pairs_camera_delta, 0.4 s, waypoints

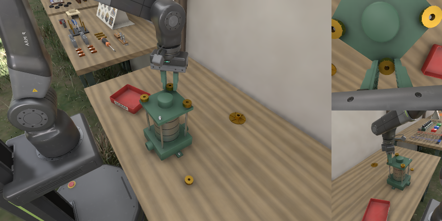R 15 -86 643, 4 71 70, -97 -15 21, 26. Camera 604, -4 -72 -70

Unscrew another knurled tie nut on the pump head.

position x=+0 y=+0 z=-1 rotation rx=-2.3 ry=-40.1 rz=-38.9 grip=-26
